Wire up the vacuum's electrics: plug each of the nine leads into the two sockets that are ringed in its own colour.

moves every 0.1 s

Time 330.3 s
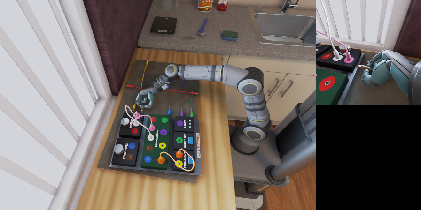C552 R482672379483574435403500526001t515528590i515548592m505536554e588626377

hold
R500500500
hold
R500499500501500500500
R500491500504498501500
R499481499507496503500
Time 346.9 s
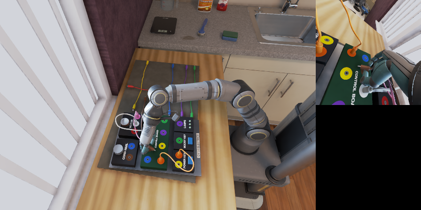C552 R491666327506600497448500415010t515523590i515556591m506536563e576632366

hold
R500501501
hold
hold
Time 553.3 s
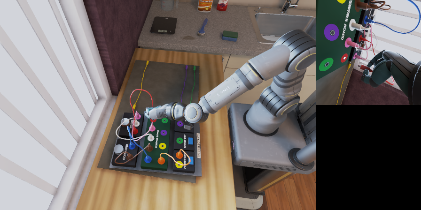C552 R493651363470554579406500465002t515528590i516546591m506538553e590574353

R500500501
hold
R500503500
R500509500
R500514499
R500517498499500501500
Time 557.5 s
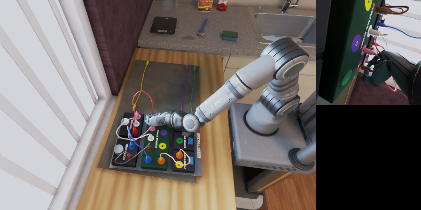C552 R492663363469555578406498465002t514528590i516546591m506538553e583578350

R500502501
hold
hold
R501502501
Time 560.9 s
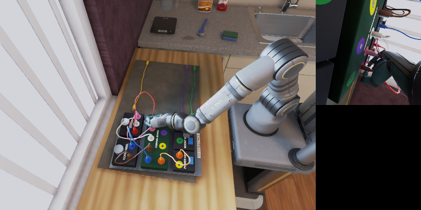C552 R493664362470555578406498465010t514524591i515555591m506536561e583579350

R502483495t500499499i500501500
R503480494
R503479494t500501500i500499500
R503482494
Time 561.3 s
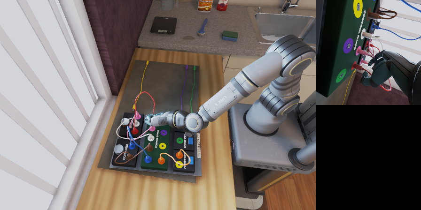C552 R494658360470555578406498465011t514523590i514556591m506537562e587576351

R502486496
hold
R500496500
hold
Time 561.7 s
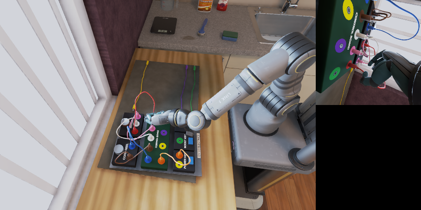C552 R495655359470555578406498465011t514523591i514556591m506537562e589575352

hold
hold
R503489495497501500500
R506476490492502499500
R508458486486503499500
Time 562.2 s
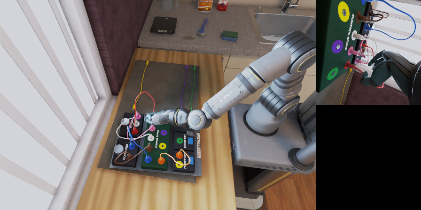C552 R495652357470557577406498466011t514523591i514556591m506537562e591574353

R508449486482504498500
R504453492479505498500
R499464499477506498500
R494475505476506498500
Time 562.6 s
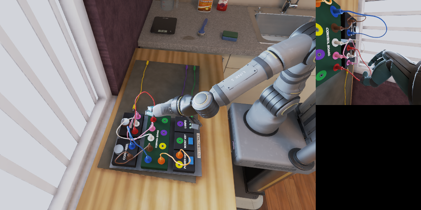C552 R498639353475571566405493471011t514523591i514556591m506537562e601571357

R492482510476506498500
R491485514476506498500
R490487516476506498500
R488487518476506498500
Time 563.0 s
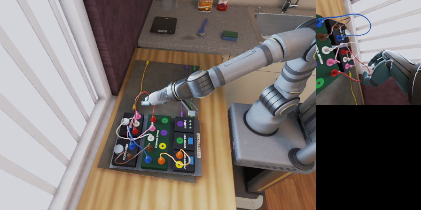C552 R495633356481588544403488481011t514523591i514556591m506537562e602570360

R487488519476506498500
R487489519476506498500
R487489519476506498500
R487489519476505499500
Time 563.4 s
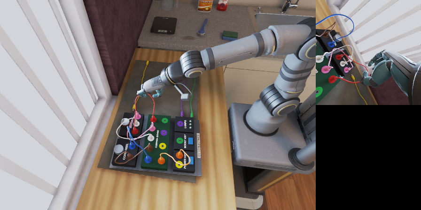C552 R491629362485597520401487491011t514523591i514556591m506537562e600571361

R486490519476505499500
R486491519476505499500
R486492520476506498500
R485492523475506498500
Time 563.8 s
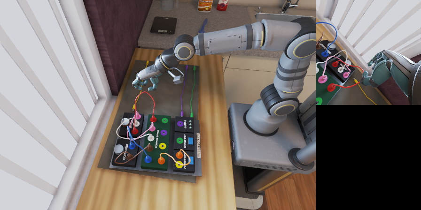C552 R487626367487599494401487501011t514523591i514556591m506537562e596572364

R483492526475506498500
R480492529476506498500
R478493531476506498500
R477494532476506498500
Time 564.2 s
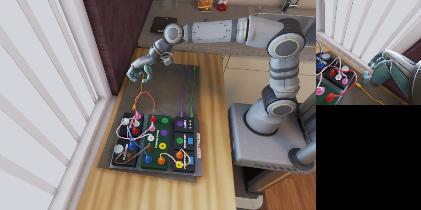C552 R481624375489594468401492511011t514523591i514556591m506537562e587575368

R477495533476506499500
R479496531478505499500
R482497527481504499500
R486498521485503499500
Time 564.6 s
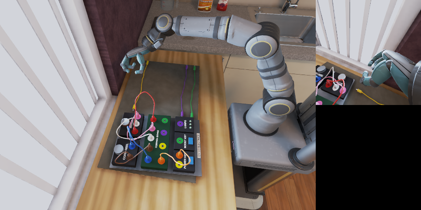C552 R474622384488583446402497518011t514523591i514556591m506537562e578582376

R490499515490503499500
R494499508494502500500
R497499504497501500500
hold
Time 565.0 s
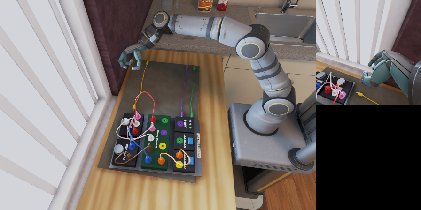C552 R471622388487578439402499521011t514523591i514556591m506537562e574585379

hold
R500500500
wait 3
R500503500e499503497
R500508500e499508497
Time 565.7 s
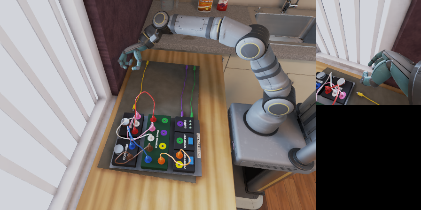C552 R471622388487578439402500521011t514523591i514556591m506537562e574585379

R500514500e499515498
R500521501e500521500
R500527501e500525500
R500532501e500527500
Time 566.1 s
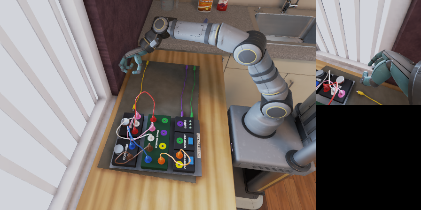C552 R471628388487578439402500521011t514523591i514556591m506537562e574591379

R500532500e500527500
R500530500e500527500
R500526500e501527500
R500526501e500527500
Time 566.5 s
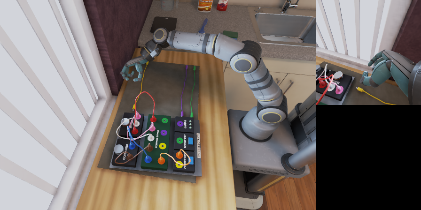C552 R471637388487578439402500521011t514523591i514556591m506537562e574600379

R500526501e500527500
R500526500e500526500
R500525500e500526500
R500526500e501526500
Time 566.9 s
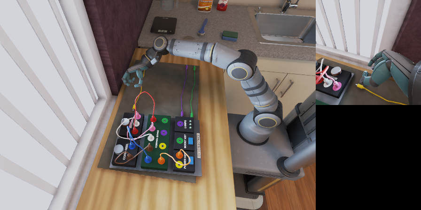C552 R471647388487578439402500521011t514523591i514556591m506537562e574609379

R500527501e500526500
R500526500e500526500
R500525500e500526500
R500524500e500526500
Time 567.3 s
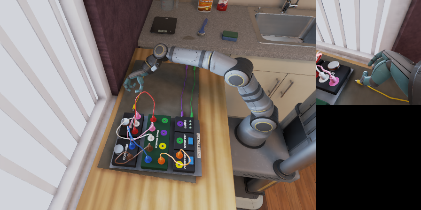C552 R471656388487578439402500521011t514523591i514556591m506537562e574617379

R500525501e500526500
R500525501e500526500
R500526500e500526500
R500525500e500526500
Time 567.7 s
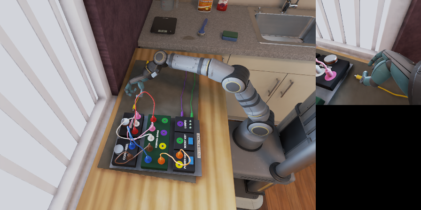C552 R471664388487578439402500521011t514523591i514556591m506537562e574626379

R500523500e501526500
R500518501e500525499
R500512501e500518499
Re500510499
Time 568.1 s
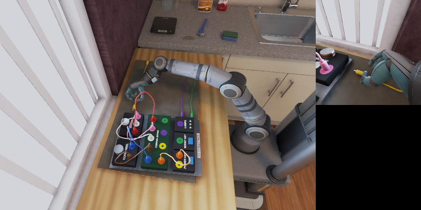C552 R471671388487578439402500521011t514523591i514556591m506537562e574634379

R500502500
hold
hold
R500503497500499500500
R499507494500498500500
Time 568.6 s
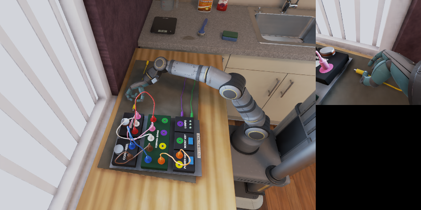C552 R471671388487578439402500521011t514523591i514556591m506537562e574635379

R498511490500497500500
R498514489500497500500
R498514491
R499513495
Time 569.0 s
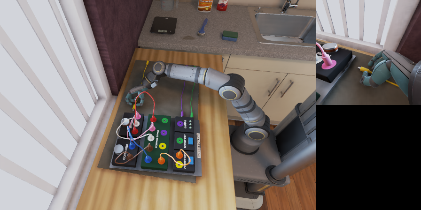C552 R471676384489578438402500517011t514523591i514556591m506537562e573635378

R500510498500499500500
R500507500
R500504500
hold
